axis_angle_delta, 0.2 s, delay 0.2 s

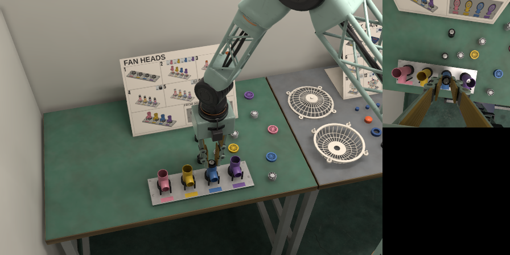R 498 -517 910, 0 0 -100, -100 0 0, 28. Base. Camera 758 382 2144, -14 -64 -75, -98 22 -1

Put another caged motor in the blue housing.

position: 0.0 0.0 -0.1; rotation: -0.75 -0.67 -0.04 0.2; gripper: 5.3
base: 0.0 0.0 0.0
